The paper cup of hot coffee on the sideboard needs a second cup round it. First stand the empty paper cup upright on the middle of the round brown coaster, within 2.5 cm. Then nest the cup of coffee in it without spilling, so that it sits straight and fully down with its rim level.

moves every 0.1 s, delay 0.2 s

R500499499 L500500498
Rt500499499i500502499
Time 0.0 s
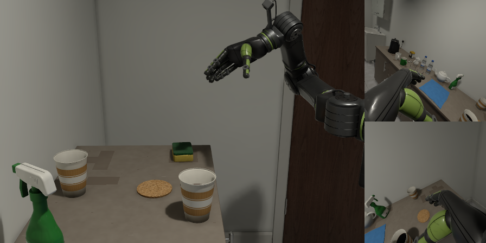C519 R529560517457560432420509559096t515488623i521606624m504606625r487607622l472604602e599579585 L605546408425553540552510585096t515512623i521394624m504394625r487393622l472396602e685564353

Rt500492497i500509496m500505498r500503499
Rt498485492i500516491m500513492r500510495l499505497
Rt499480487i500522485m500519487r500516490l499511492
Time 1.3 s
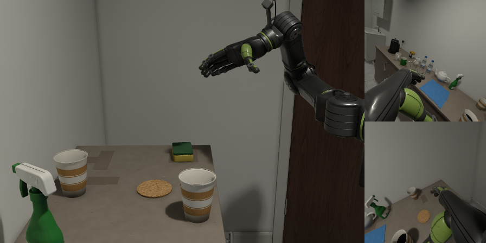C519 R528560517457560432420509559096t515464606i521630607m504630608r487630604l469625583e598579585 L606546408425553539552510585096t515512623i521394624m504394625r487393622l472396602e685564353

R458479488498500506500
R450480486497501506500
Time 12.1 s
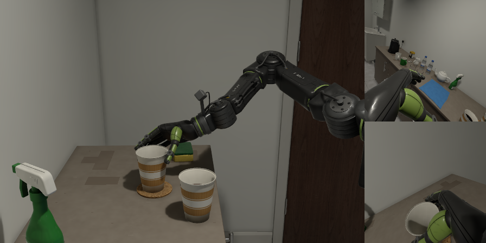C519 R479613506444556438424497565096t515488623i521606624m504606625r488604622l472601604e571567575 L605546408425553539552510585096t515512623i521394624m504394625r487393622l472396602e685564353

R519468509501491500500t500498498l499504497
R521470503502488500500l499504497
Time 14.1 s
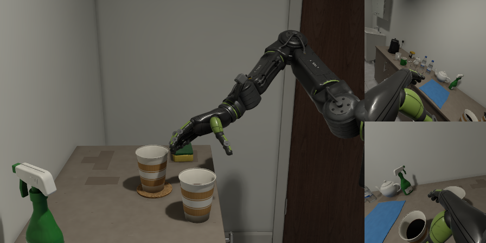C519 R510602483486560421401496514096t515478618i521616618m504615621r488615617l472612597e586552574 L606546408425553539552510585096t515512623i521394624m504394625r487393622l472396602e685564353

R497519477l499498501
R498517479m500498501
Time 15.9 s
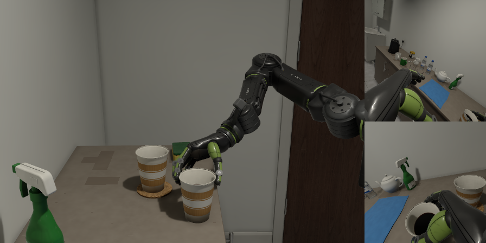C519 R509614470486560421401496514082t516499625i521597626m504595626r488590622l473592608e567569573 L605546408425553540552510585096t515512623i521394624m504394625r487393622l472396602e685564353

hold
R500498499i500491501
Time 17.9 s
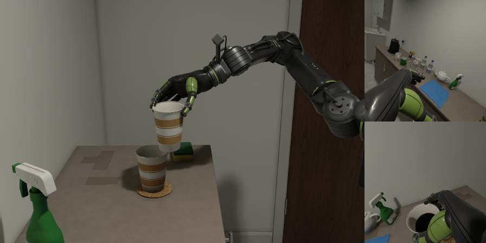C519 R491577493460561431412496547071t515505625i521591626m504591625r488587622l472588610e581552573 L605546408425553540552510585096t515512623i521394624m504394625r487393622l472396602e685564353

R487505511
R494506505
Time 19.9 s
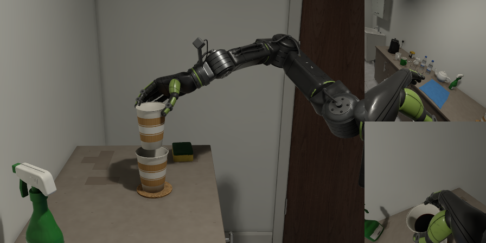C519 R479581505454560435417496556069t515506625i521590625m504590625r488594622l473594607e579554573 L605546408425553540552510585096t515512623i521394624m504394625r487393622l472396602e685564353

Rr500507499l499505498
hold
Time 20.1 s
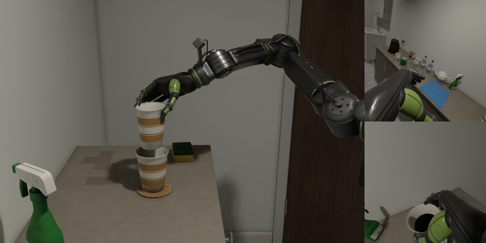C519 R479581505454560435417496556069t515506625i521590625m504590625r487598621l472596606e579554573 L605546408425553540552510585096t515512623i521394624m504394625r487393622l472396602e685564353

hold
R500504499
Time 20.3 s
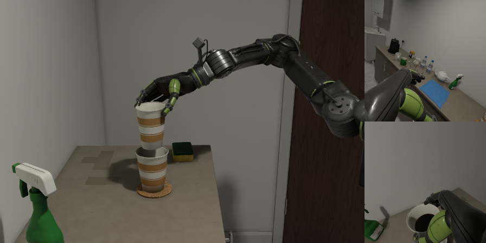C519 R479581505454560435417496556069t515506625i521590626m504590626r487603620l471600605e579554573 L605546408425553540552510585096t515512623i521394624m504394625r487393622l472396602e685564353

R499511499
R498521500
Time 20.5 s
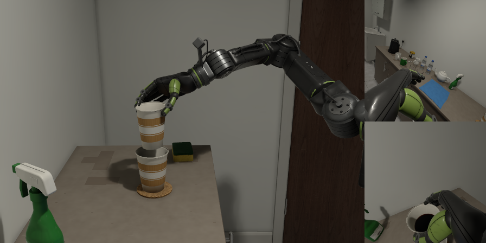C519 R479581505454560435417496556069t515506625i521590626m504590626r487606620l471602604e579554573 L605546408425553540552510585096t515512623i521394624m504394625r487393622l472396602e685564353

R498528500
R499529500
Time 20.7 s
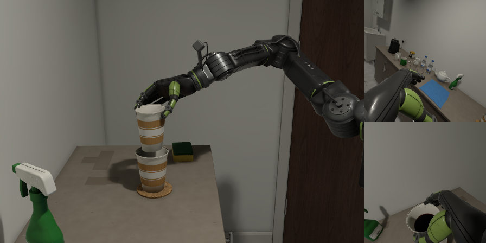C519 R479582505454560435417496556069t515506625i521590626m504590626r487606620l471602604e578555574 L605546408425553540552510585096t515512623i521394624m504394625r487393622l472396602e685564353

R500527499
R501521499
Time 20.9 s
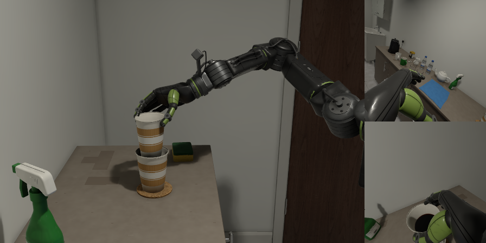C519 R478590505454560435417496556069t515506625i521590626m504590626r487606620l471602604e577557574 L605546408425553540552510585096t515512623i521394624m504394625r487393622l472396602e685564353

R501514499
R501509499
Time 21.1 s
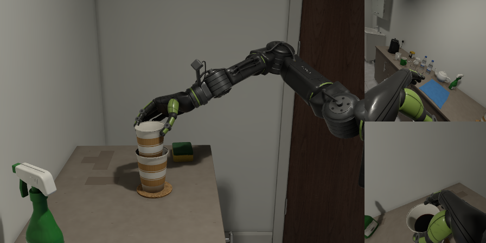C519 R478595505454560435417496555069t515506625i521590626m504590626r487606620l471602604e576560575 L605546408425553540552510585096t515512623i521394624m504394625r487393622l472396602e685564353

R501506499501500500500
R500506499
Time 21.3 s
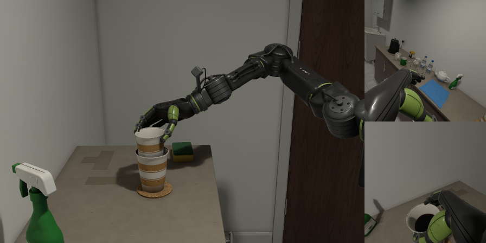C519 R478599505454560435417496555069t515506625i521590626m504590626r487606620l471602604e575562575 L605546408425553540552510585096t515512623i521394624m504394625r487393622l472396602e685564353

R500506500
R500506500
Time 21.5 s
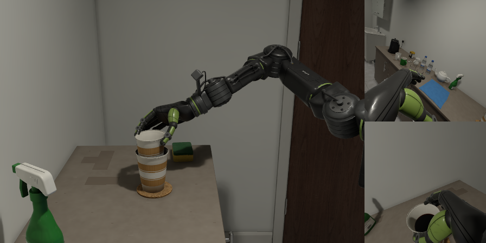C519 R479601505454561435417496555069t515506625i521590626m504590626r487606620l471602604e575562575 L605546408425553540552510585096t515512623i521394624m504394625r487393622l472396602e685564353

R501505499
R501505499
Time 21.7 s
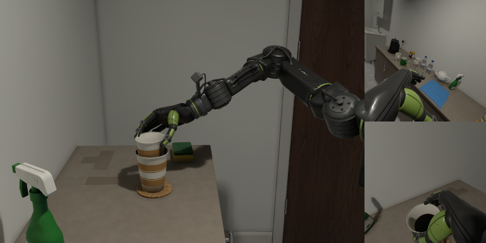C519 R478603505454561435417496555069t515506625i521590626m504590626r487606620l471602604e575563575 L605546408425553540552510585096t515512623i521394624m504394625r487393622l472396602e685564353

R501505499
hold
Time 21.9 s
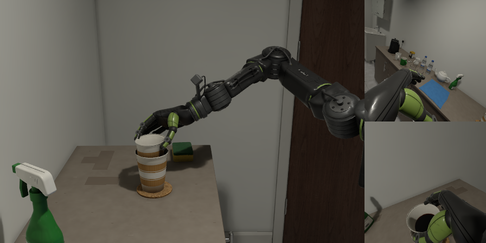C519 R478604505454561435417496555069t515506625i521590626m504590626r487606620l471602604e574564575 L605546408425553539552510585096t515512623i521394624m504394625r487393622l472396602e685564353

hold
hold
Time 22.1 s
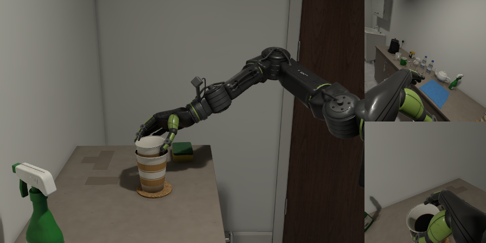C519 R478606505454561435417496555069t516506625i521590626m504590626r487606620l471602604e574564575 L605546408425553540552510585096t515512623i521394624m504394625r487393622l472396602e685564353

R500501499t500506500i500496500m500498500r500503499l500501499
Rt499500500i499500500m499500500r500501500l500501500
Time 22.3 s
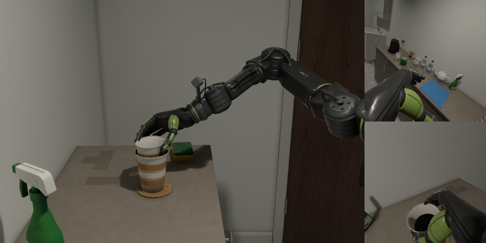C519 R479606505454561435417496555069t516506625i521590626m504590626r487606620l471602604e574564575 L605546408425553540552510585096t515512623i521394624m504394625r487393622l472396602e685564353

R500500499t500498500i500502500m500502500r500502500l500502499
Rt500496500i500504500m500505500r500503500l500504498
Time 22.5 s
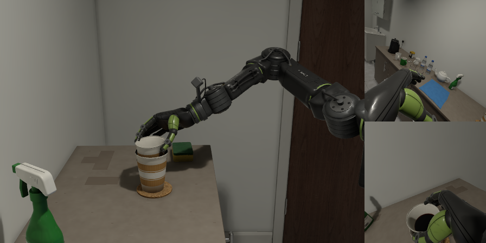C519 R479606505454561435417496555069t516506625i521590626m504590626r487606620l471602604e574564575 L605546408425553540552510585096t515512623i521394624m504394625r487393622l472396602e685564353

Rt500489500i500510500m500511500r500508497l501506496
Rt500478495i500522493m500521496r500516490l500515488
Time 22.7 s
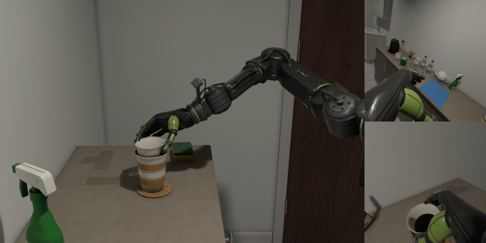C519 R478606505454561435417496555072t516504625i521592626m504591626r487608620l471602604e574565575 L605546408425553539552510585096t515512623i521394624m504394625r487393622l472396602e685564353

Rt500475491i500522490m500523492r501517488l499518485
Rt499482491i500516491m500518492r501509493l498514488
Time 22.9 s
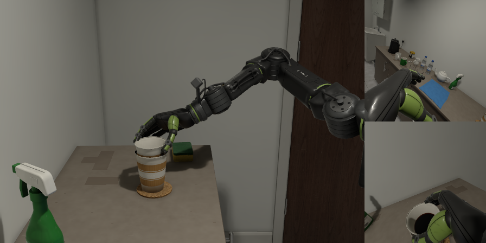C519 R478606505454561435417496555077t516502625i521594626m504593626r487610620l471604603e574565575 L605546408425553539552510585096t515512623i521394624m504394625r487393622l472396602e685564353

Rt498491495i500509494m500509495r500501499l500504496
Rt499497498i500502498r500495504l501499501
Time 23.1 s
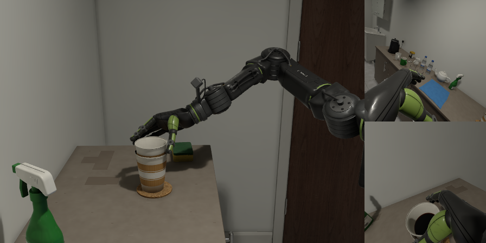C519 R478606505454561435417496555096t516488623i521608623m504606624r487619614l472611597e574565575 L605546408425553539552510585096t515512623i521394624m504394625r487393622l472396602e685564353

Rr500495504l501496504
Ri500499500
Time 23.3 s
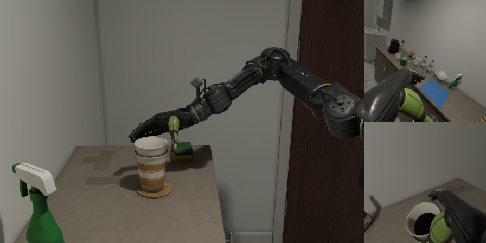C519 R478606505454561435417496555096t515476617i521618617m504618618r488626609l471620589e574565575 L605546408425553540552510585096t515512623i521394624m504394625r487393622l472396602e685564353

hold
hold
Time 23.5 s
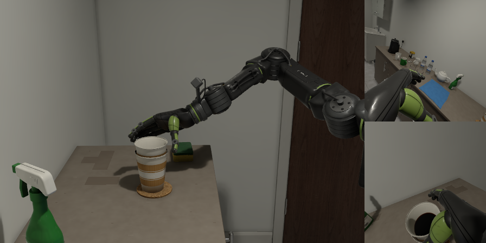C519 R478606505454561435417496555096t514475616i521619616m504619617r487623611l471619591e574565575 L605546408425553540552510585096t515512623i521394624m504394625r487393622l472396602e685564353

hold
hold
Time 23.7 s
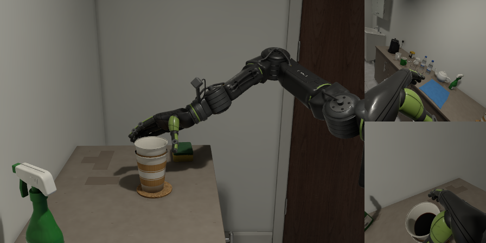C519 R478606505454561435417496555096t515474616i521619616m504619617r488620613l472617593e574565575 L605546408425553540552510585096t515512623i521394624m504394625r487393622l472396602e685564353

R502497501
R504493504
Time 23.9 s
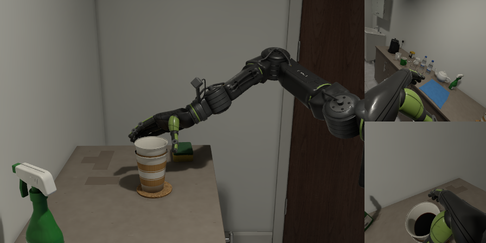C519 R478606505454561435417496555096t515474615i521619616m504619617r488620613l472616593e574565575 L605546408425553539552510585096t515512623i521394624m504394625r487393622l472396602e685564353

R507485509
R511477515e524479502
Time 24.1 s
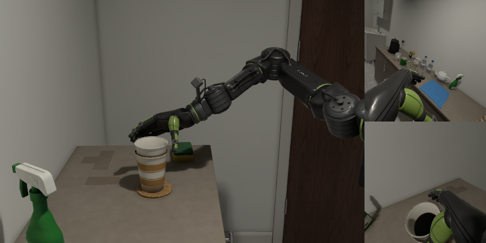C519 R479606505454561435417496555096t515474616i521619616m504619617r488620613l472616593e574564575 L605546408425553539552510585096t515512623i521394624m504394625r487393622l472396602e685564353

R513469520e531471500
R513465522e534466496
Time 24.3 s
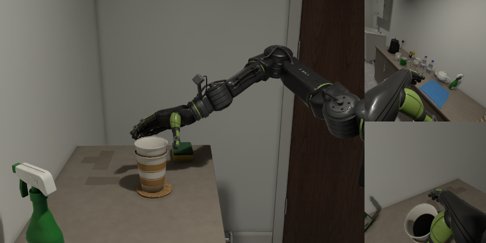C519 R480603507454561435417496555096t515474616i521619616m504619617r488620613l472616593e577562576 L605546408425553540552510585096t515512623i521394624m504394625r487393622l472396602e685564353

R511465520
R508469516500500500500e525477494
